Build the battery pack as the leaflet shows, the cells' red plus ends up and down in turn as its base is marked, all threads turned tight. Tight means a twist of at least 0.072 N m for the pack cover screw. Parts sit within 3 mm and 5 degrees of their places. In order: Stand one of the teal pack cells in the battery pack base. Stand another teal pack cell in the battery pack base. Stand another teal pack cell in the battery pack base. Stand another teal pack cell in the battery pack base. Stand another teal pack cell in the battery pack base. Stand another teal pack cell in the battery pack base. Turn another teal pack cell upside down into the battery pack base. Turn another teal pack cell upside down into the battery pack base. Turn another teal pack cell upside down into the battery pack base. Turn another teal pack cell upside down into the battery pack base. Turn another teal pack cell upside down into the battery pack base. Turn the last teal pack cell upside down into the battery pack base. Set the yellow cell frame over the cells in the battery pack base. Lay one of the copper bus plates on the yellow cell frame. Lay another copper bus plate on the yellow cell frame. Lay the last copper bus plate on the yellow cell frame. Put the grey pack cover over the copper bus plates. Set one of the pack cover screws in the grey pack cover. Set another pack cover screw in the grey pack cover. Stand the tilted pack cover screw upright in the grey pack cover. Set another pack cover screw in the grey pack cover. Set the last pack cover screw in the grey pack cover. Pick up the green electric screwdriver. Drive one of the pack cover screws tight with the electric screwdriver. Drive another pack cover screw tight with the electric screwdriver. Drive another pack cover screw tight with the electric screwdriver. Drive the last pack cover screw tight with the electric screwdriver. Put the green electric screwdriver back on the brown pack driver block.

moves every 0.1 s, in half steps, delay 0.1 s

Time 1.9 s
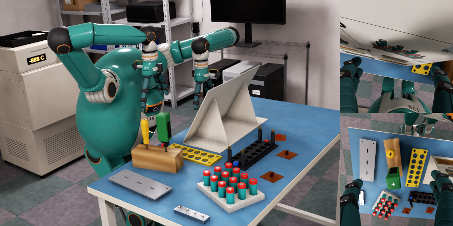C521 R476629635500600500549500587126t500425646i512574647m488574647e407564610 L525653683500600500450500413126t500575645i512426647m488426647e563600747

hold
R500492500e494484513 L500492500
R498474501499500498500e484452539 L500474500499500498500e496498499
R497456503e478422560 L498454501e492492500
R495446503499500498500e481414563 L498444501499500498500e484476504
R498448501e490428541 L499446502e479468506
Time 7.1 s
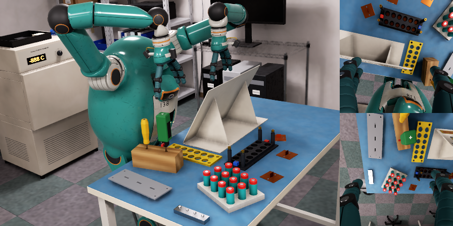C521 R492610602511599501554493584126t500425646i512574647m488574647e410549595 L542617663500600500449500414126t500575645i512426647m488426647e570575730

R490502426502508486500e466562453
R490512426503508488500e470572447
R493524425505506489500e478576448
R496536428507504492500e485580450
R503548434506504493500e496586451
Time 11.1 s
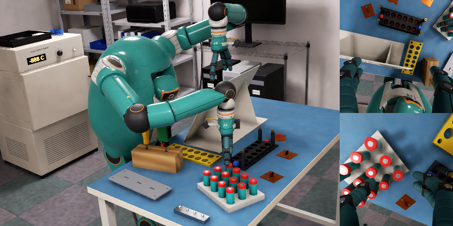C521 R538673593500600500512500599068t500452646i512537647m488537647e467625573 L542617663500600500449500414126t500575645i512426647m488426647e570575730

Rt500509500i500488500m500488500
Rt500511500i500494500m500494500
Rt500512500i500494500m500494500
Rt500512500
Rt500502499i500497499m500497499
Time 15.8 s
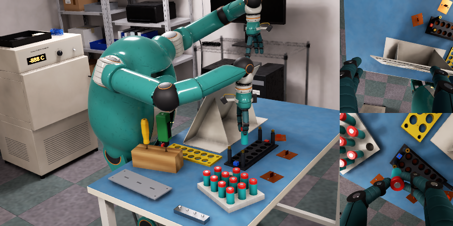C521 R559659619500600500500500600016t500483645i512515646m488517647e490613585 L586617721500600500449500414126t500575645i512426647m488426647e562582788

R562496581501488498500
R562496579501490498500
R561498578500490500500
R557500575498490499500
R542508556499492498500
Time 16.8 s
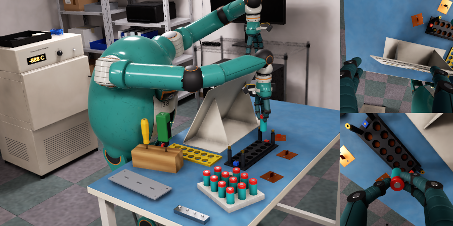C521 R581661647500600500486500599016t500483645i512515646m488517647e513609618 L586617721500600500449500414126t500575645i512426647m488426647e562582788

R499518498501500498500
R497538497503500497500
R497552497
R500554500
R499556502
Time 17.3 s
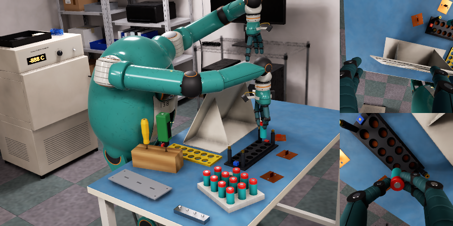C521 R581671647501600502486498599016t500483645i512515646m488517647e511615617 L586617721500600500449500414126t500575645i512426647m488426647e562582788

R500550500
R500534500
R500520500
R500514500
R500512500
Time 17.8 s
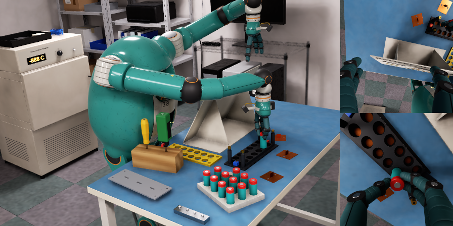C521 R581680647501600502486498599016t500483645i512515646m488517647e511619618 L586617721500600500449500414126t500575645i512426647m488426647e562582788

hold
hold
hold
R500506500
R500514500t500512496i500491497m500489496
Rt500504499i500497499m500496499
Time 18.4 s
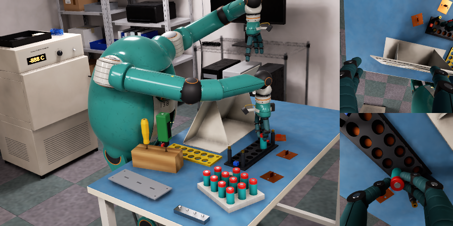C521 R581682647501600502486498599016t500483645i512515646m488517647e511621618 L586617721500600500449500414126t500575645i512426647m488426647e562582788

Rt500499500i500501500m500501500
R498502499t500498500i500502500m500502500
Rt500497500i500503500m500503500
Rt500497500i500503500m500503500
hold
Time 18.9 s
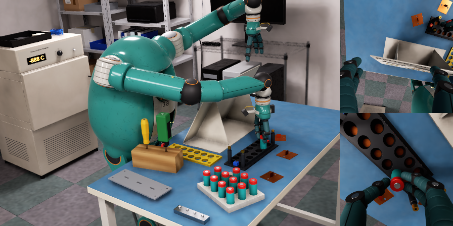C521 R581683647501600502486498599021t500480645i512517646m488520647e511621618 L586617721500600500449500414126t500575645i512426647m488426647e562582788

Ri500503500
R500496500
R500480500i500502500
R499460498t500499500i500502500m500501500
R490444483499502502500
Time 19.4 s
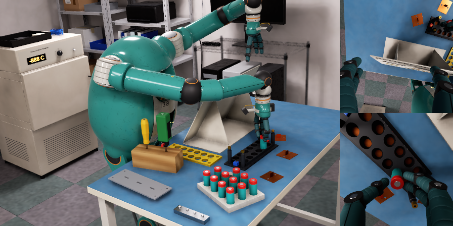C521 R580679647501600502486499599027t500478645i512521647m488522647e511619617 L586617721500600500449500414126t500575645i512426647m488426647e562582788

R480440463499504502500t500499500
R466460438500508500500
R455488420500510500500
R451500413499510502500
R451498413499510502500e447510430
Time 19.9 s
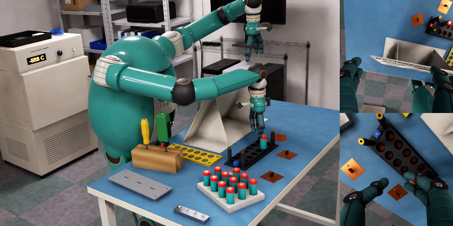C521 R572670632501600501492499600028t500477645i512522647m488522647e504616603 L586617721500600500449500414126t500575645i512426647m488426647e562582788

R449498412499510502500
R451500413500510500500
R451500413500510500500
R451500413499510502500
R451498413499510502500
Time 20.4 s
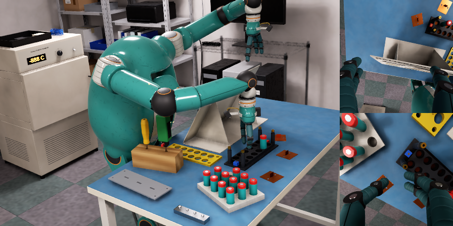C521 R558670608501600501502499600028t500477645i512522647m488522647e489617585 L586617721500600500449500414126t500575645i512426647m488426647e562582789

R451500413499510502500
R452506415499510502500
R457514425500508500500
R471526450
R484532475499502502500
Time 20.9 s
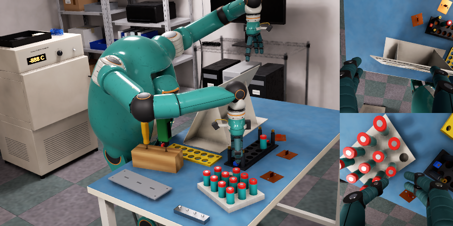C521 R546672586501600500510500599029t500477645i512522647m488522647e473616574 L586617721500600500449500414126t500575645i512426647m488426647e562582789

R495522490
R499508498
hold
R500500500
R500500500
R500510500
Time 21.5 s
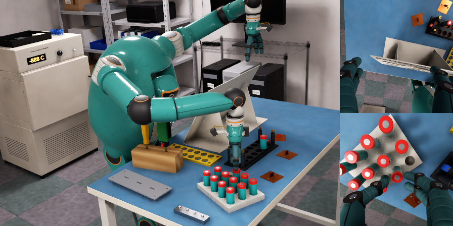C521 R545676584500600500511500599029t500477645i512522647m488522647e471618573 L586617721500600500449500414126t500575645i512426647m488426647e562582788

R500518500501500498500
R500522500
R501522498
R500524500
R500520500
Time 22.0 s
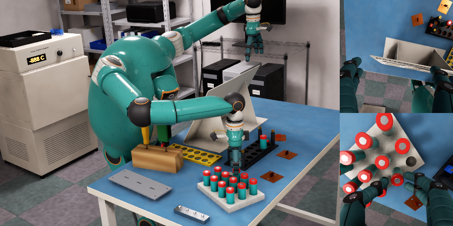C521 R545680584500600500511500599029t500477645i512522647m488522647e470620573 L586617721500600500449500414126t500575645i512426647m488426647e562582788

R500512500
hold
hold
Rt500504500i500496500m500495500
Rt500505500i500495500m500494499
